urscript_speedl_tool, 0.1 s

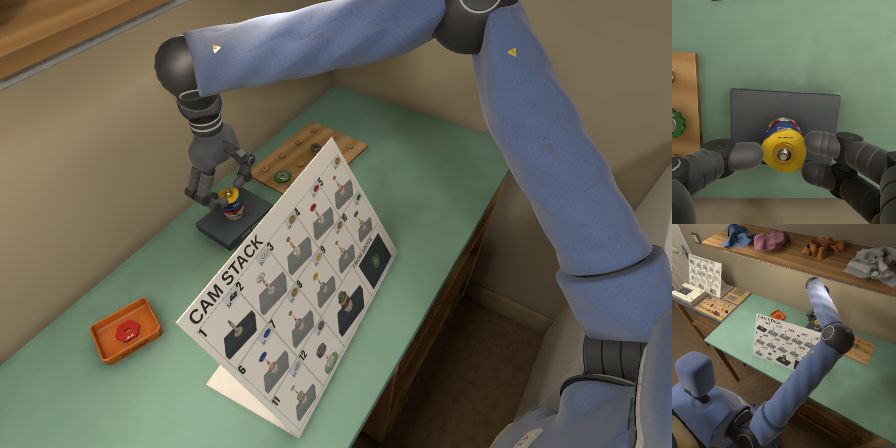R -259 646 660, 0 100 0, -60 0 -80, 35, tips 0 -30 159, 15 27 160, -15 28 160. Base. Camera 738, -3 75 66, 100 3 0

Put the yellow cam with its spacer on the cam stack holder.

speedl(in_tool([0.001, 0.001, 0.028, 0.00, 0.00, 0.00]), a=5)
rq_move(221)
set_thumb([0.000, 0.000, 0.000])
set_index([0.000, 0.000, 0.000])
set_middle([0.000, 0.000, 0.000])
set_base([0.000, 0.000, 0.00])
